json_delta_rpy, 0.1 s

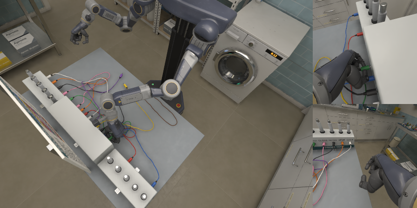R 441 -400 131, 24 35 -91, 82 -58 0, 10, tips 17 29 107, 17 65 108, 7 44 74, -10 41 66, -21 39 60. L 703 168 44, 42 -17 -89, 15 -95 26, 1, tips 16 -35 106, 19 -57 107, 6 -45 63, -10 -43 56, -22 -42 51. Base. Camera 804 471 982, -41 -26 -88, -68 73 10

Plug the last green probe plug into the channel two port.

{"right": {"grip": 0.11}, "left": {"position": {"x": 1.5, "y": 0.4, "z": 0.1}, "rotation": {"roll": 0.0, "pitch": 0.1, "yaw": 1.2}, "grip": 0.00}}
